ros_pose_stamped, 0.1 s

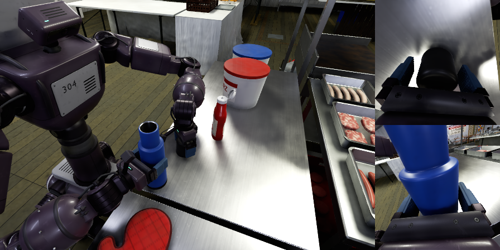R 508 -99 129, 31 95 0, 95 -31 0, 80. L 549 69 35, 0 0 -100, -72 69 -1, 94. Camera 745 -446 606, -26 72 -65, 94 35 2
right_pose: {position: {x: 0.5081, y: -0.0987, z: 0.1290}, orientation: {x: -0.574, y: -0.415, z: -0.571, w: 0.415}}
right_gripper: {position: 0.0801}
left_pose: {position: {x: 0.5488, y: 0.0692, z: 0.0354}, orientation: {x: -0.392, y: 0.920, z: -0.002, w: 0.002}}
left_gripper: {position: 0.0940}

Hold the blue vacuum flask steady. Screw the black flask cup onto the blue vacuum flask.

right_pose: {position: {x: 0.5081, y: -0.0989, z: 0.1291}, orientation: {x: -0.574, y: -0.415, z: -0.571, w: 0.415}}
right_gripper: {position: 0.0401}
left_pose: {position: {x: 0.5489, y: 0.0690, z: 0.0355}, orientation: {x: -0.392, y: 0.920, z: -0.001, w: 0.002}}
left_gripper: {position: 0.0540}
